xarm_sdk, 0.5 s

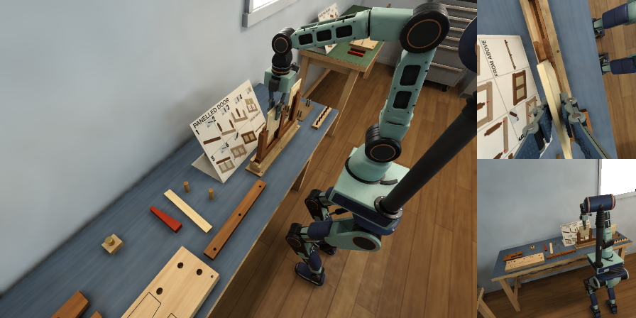R 427 45 263, -1 0 -100, -100 0 1, 15. Base. Camera 127 763 835, 37 -56 -74, -83 -56 1
arm.set_servo_cartesian([427.0, 45.4, 262.7, 179.2, 0.0, -90.1])
arm.set_gripper_position(94)
base.move(0.0, 0.0, 0.0)

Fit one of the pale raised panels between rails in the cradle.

arm.set_servo_cartesian([426.1, 44.9, 200.5, 179.3, -0.1, -90.0])
arm.set_gripper_position(0)
base.move(0.0, -0.1, 0.0)
